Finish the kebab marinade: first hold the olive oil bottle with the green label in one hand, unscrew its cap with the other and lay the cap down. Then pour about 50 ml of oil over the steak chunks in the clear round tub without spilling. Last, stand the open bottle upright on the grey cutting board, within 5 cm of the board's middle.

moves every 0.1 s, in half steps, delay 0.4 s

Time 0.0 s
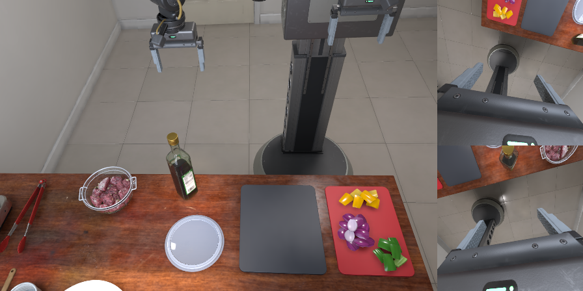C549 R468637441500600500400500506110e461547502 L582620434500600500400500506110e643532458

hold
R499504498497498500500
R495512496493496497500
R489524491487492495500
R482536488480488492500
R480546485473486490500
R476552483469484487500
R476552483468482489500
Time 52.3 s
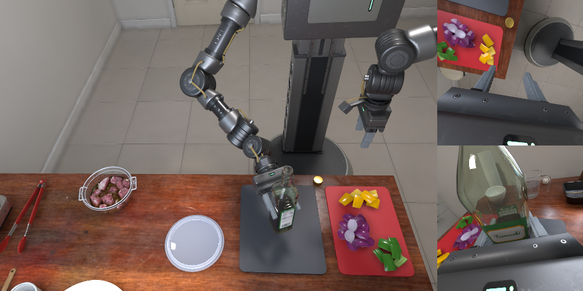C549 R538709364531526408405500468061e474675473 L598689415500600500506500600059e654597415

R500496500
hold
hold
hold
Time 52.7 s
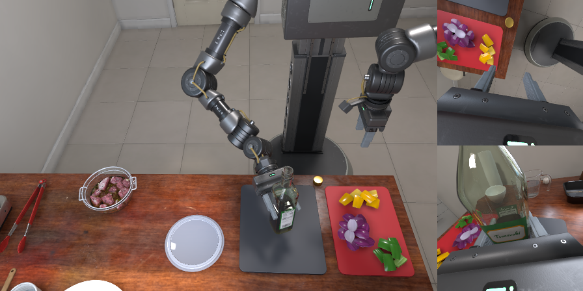C549 R538710364531525408405500468061e475675473 L598689415500600500506500600059e654597415

hold
hold
hold
R498498501
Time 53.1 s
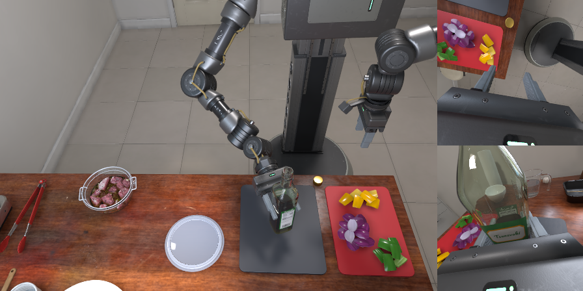C549 R538710364531526408405500468061e475675473 L598689415500600500506500600059e654597415

R498500501500500500539
hold
hold
hold
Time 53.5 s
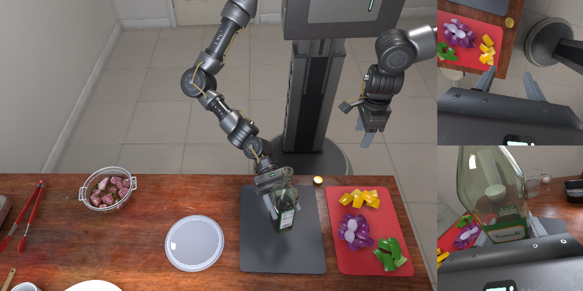C549 R538710364531526409405500468061e475675473 L598689415500600500506500600059e654597415

hold
hold
R501502504
R497496517
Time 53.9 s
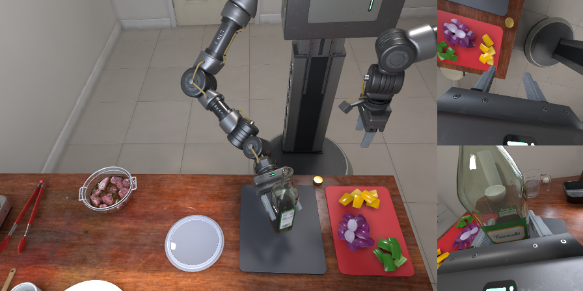C549 R538710364531525408405501468078e475675473 L598689415500600500506500600059e654597415

R490490534500500500507
R481482557
R474476577500500500504
R472460588
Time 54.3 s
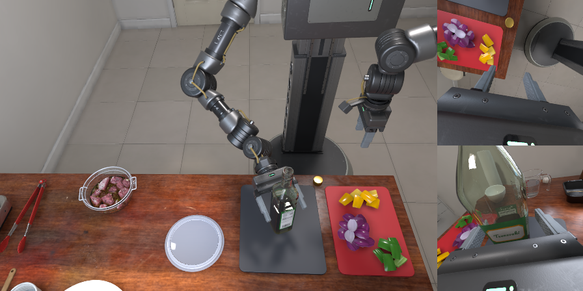C549 R538710364531526408405501468100e475675473 L598689415500600500506500600059e654597415

R473448590e438464558
R476440578498500501500
R482440561
R488450542
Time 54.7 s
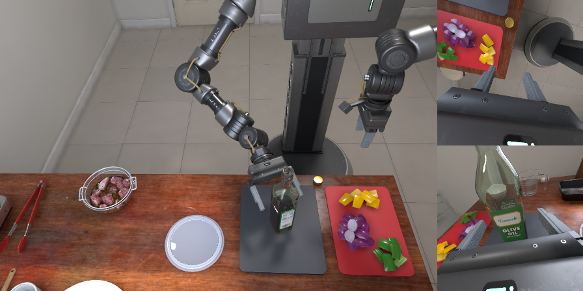C549 R534707375531526409405501468110e468674481 L598689415500600500506500600059e654597415

R492466527
R495482513
hold
hold
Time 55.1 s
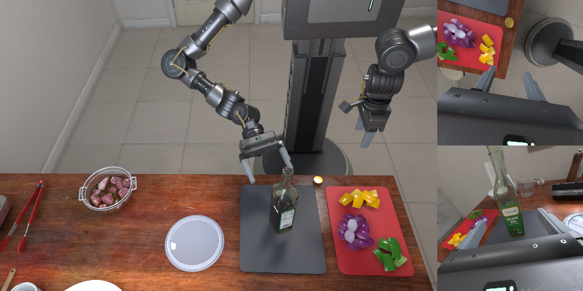C549 R529696391531526408405500468110e457666491 L598689415500600500506500600059e654597415

hold
hold
hold
R499500498
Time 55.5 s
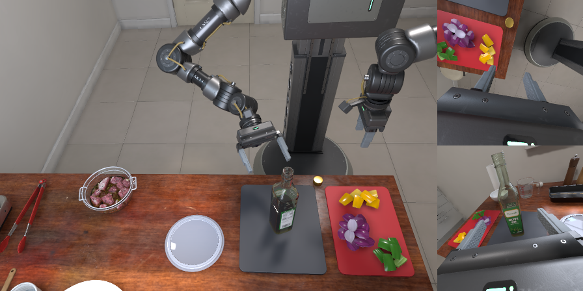C549 R528691394531526408405500468110e454664494 L598689415500600500506500600059e654597415

hold
hold
hold
hold
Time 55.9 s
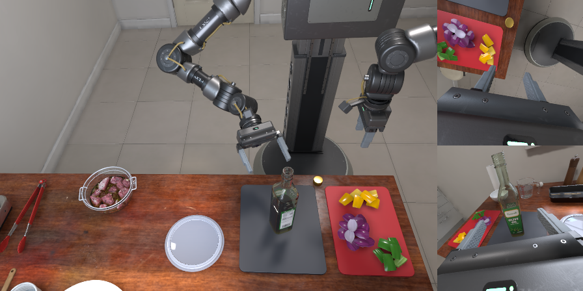C549 R528691394531526408405500468110e454664494 L598689415500600500506500600059e654597415

hold
hold
hold
hold
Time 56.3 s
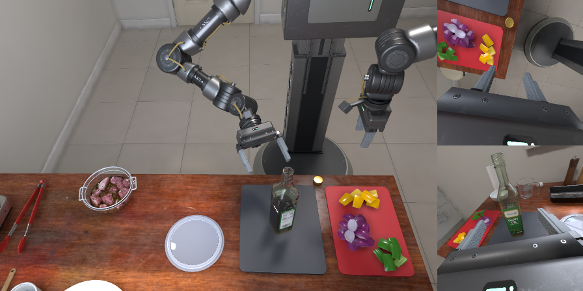C549 R528692394531526408405500468110e454664493 L598689415500600500506500600059e654597415

hold
hold
hold
hold
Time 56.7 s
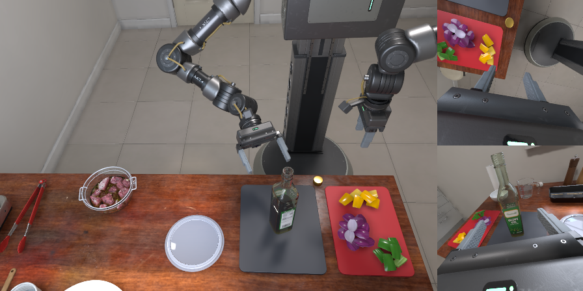C549 R528692394531526408405500468110e454664493 L598689415500600500506500600059e654597415

hold
hold
hold
hold
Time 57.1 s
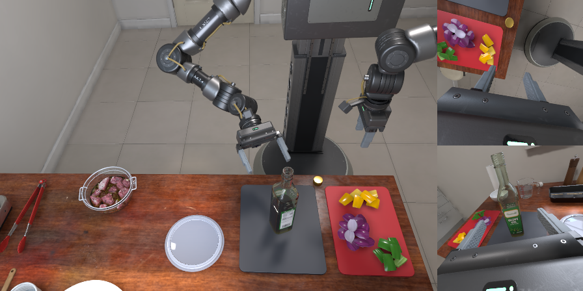C549 R528692394531526408405500468110e454664493 L598689415500600500506500600059e654597415

hold
hold
hold
hold
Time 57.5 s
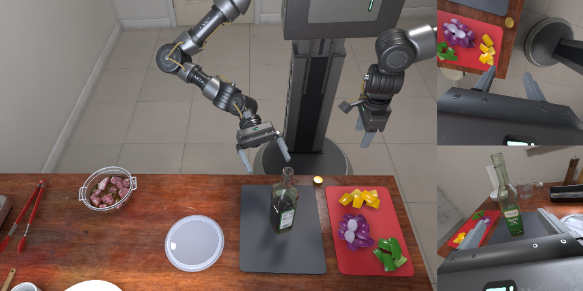C549 R528692394531526408405500468110e454664493 L598689415500600500506500600059e654597415

hold
hold
hold
hold
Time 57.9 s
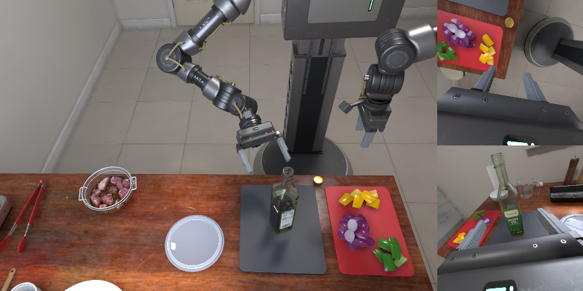C549 R528692394531526408405500468110e454664493 L598689415500600500506500600059e654597415

hold
hold
hold
hold
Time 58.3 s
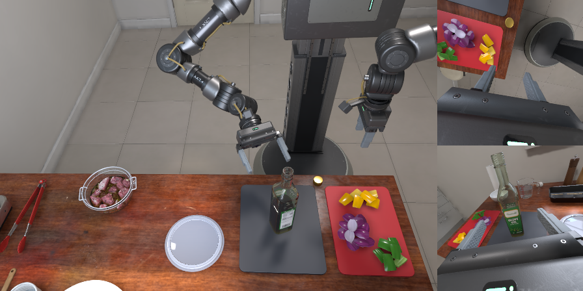C549 R528692394531526408405500468110e454664493 L598689415500600500506500600059e654597415

hold
hold
hold
hold
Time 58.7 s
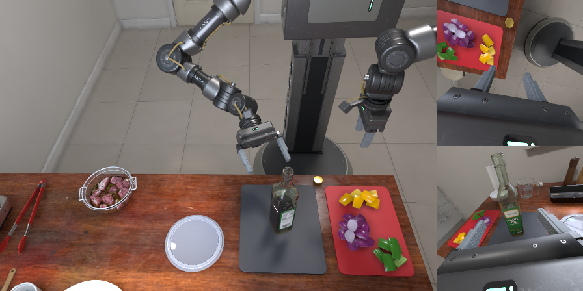C549 R528692394531526408405500468110e454664493 L598689415500600500506500600059e654597415

done
